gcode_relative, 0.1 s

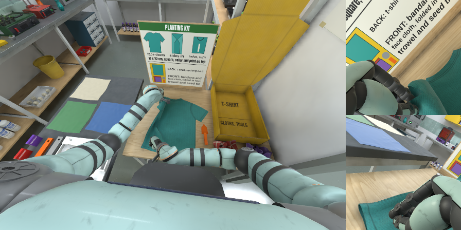R 280 155 841, 1 39 -92, 88 43 19, 0, tips 12 38 101, 20 41 105, 3 40 105. L 570 142 901, 10 0 -99, -99 -1 -10, 0, tips 13 -30 105, 17 -42 105, 3 -41 105. Base. Head 7 55. Camera 75 9 1489, 54 7 -84, 12 -99 0

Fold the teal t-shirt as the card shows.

G4 P0
